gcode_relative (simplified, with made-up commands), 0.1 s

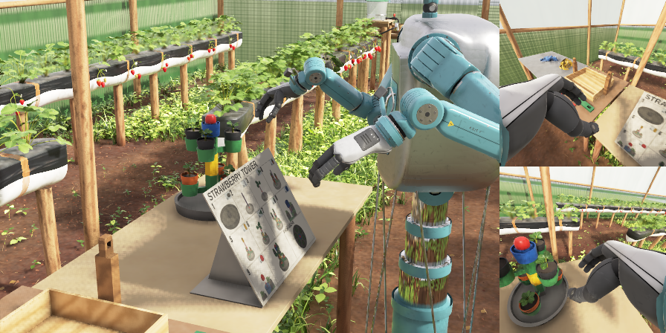R 502 -290 1033, 45 32 -83, 59 -81 1, 48, tips 15 15 124, 21 78 125, 4 78 125. L 280 522 1111, 49 -41 -76, -65 -76 0, 53, tips 15 -13 124, 21 -81 125, 4 -81 125. Base. Camera 258 1781 1520, 13 -94 -30, -99 -14 0

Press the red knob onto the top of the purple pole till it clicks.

T1 G91 G1 X-14.7 Y-4.3 Z-13.4 A0.8 B-1.1 C0.9 S48.1
T2 G91 G1 X0.0 Y0.0 Z0.0 A0.0 B0.0 C0.0 S53.4
